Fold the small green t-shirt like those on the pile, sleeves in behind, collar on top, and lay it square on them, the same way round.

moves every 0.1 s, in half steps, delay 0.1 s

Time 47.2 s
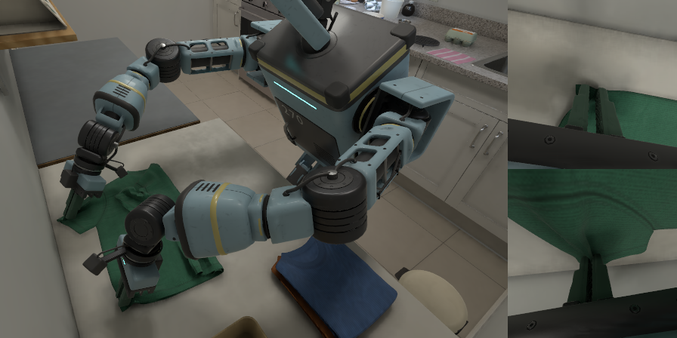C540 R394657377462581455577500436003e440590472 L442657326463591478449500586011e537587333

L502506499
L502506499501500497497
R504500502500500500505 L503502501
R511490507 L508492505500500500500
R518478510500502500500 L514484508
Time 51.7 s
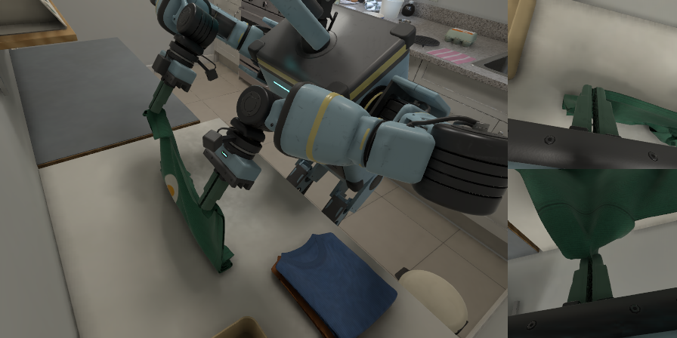C540 R446598413451581467556500417003e443553503 L482614353453583469445500583004e569559323

hold
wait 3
L499500498
R496500498 L496500498 B498500500
R492500495 L492500495 B496500500
R492500495 L492500495 B495500500
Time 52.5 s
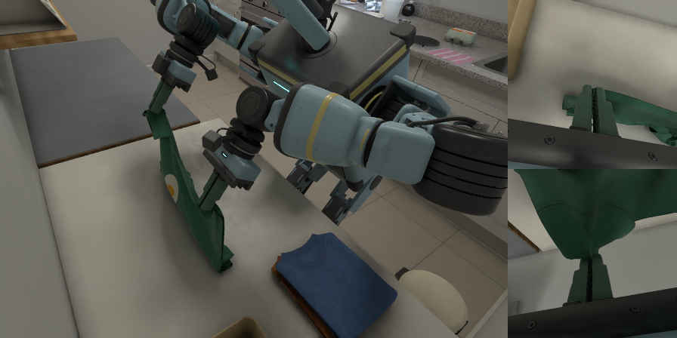C540 R446598413451581467556500417003e443553503 L482614353453583469445500583004e569559323

R490498492 L489500493 B493500500
R484500489 L484500489 B491500500
R482500490 L483498487 B489500500
R481500488 L483498487 B488500500
R480498486 L480500486 B487500500
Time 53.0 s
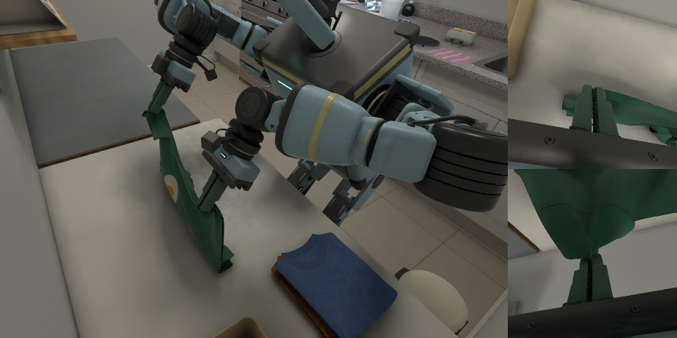C540 R446598413452581467556500417003e446554504 L482614353453583469445500583004e571560326

R476500484 L476500484 B486500500
R476500484 L475500482 B485500500
R475500482 L475500482 B485500500
R474500483 L474500483 B484500500
R473500481 L474500483 B484500500
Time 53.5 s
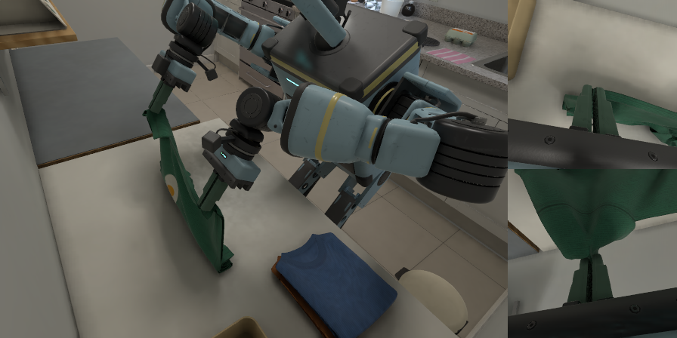C540 R446598413451581467556500417003e452555506 L482614353453583469445500583004e574561331

R474498483 L475500482e487498505 B484500500
R474500483 L475500482 B484500500
R476500484 L476498484 B485500500
R476500484 L476500484 B486500500
R478500483 L478500483 B487500500
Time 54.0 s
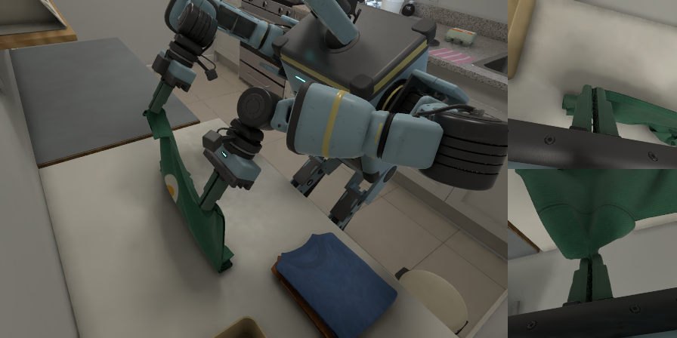C540 R446598413451581467556500417003e459557507 L482614353453583469445500583004e577561337

R480500486 L479500484 B488500500
R482498490 L481500488 B489500500
R484500489 L484500489 B490500500
R487502489 L488500491 B492500500
R489500493 L490500492 B494500500
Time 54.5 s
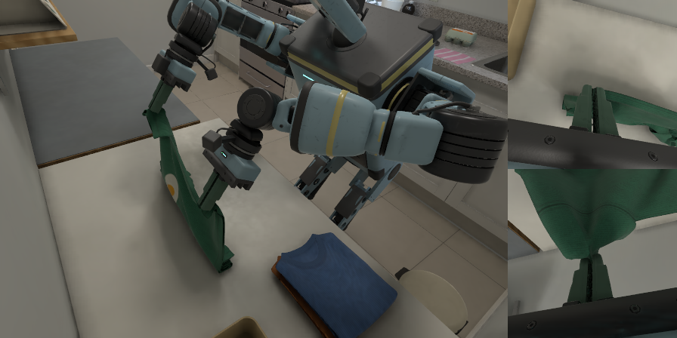C540 R446598413451581467556500417003e465558508 L482614353453583469445500583004e580563342

R492500495 L492502495 B495500500
R496500498 L495500499
L497498499
L499500498
R497500499500502500500
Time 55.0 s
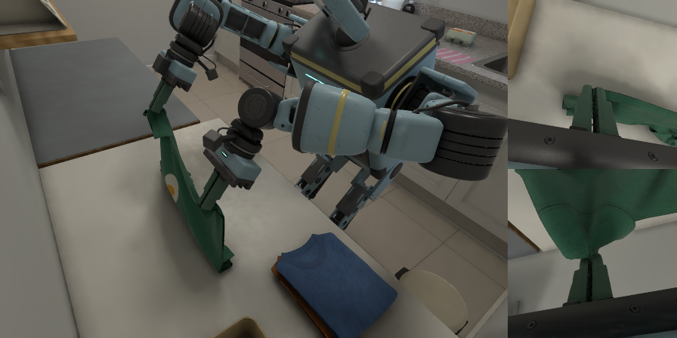C540 R447598413451581467556500417003e466558508 L482614353453583469445500583004e580563343

hold
hold
hold
hold
hold
R509510507 L509506507
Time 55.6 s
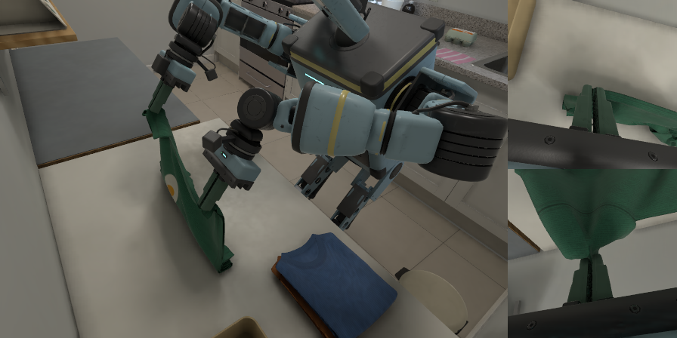C540 R446598413451581467556500417003e466558508 L482614353453583469445500583004e580563343

R520520514502502499500 L516514511
R526526520501504497500 L521520516502500499500
R528528520501504497500 L524522516
R529532522503504498500 L525524518501500497500
R532534523503504498500 L526524520
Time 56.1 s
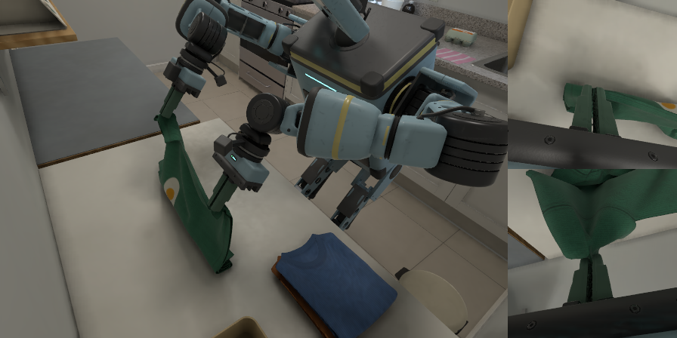C540 R453605418451582470553500415003e465560511 L488619357454583470445500583004e583564341

R534536526502504496500 L528526520
R537540527502504496500 L531528521502500499500
R540542528502504496500 L532530523
R540542528502506496500 L531532526502500496500
R541544529502506496500 L531532526
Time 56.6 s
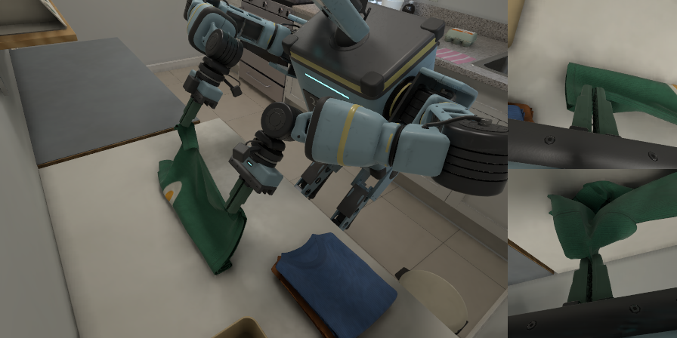C540 R463616425453584473550500413003e463563513 L496627363455584470445500583004e586567339

R541546529502506496500e498508501 L532532523e506506494
R542548531502506496500e497508499 L532532523502500499500e507504496
R543548530502504496500e497514495 L532532523
R541548529504504495500e496518493 L532534523501500497500
R541550529504506495500e495516491 L530532524502500496500
